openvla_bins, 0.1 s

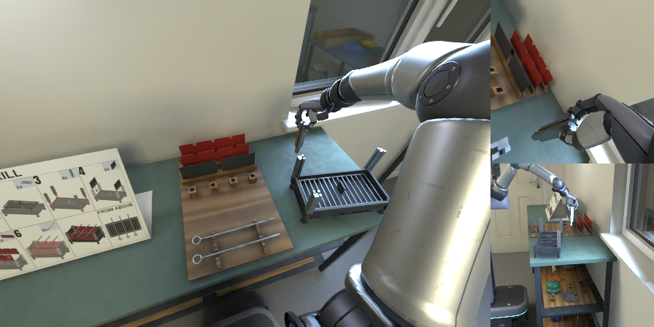R 189 -120 624, -1 65 76, -53 -65 55, 15, tips 12 26 104, 20 53 105, 5 54 105, -8 36 47. Base. Head -18 48. Camera 622, 0 -67 -74

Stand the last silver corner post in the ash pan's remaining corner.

131 127 128 128 129 129 1 128 128 128 128 128 128 128 128 128 128 128 128 128 128 128 128 128
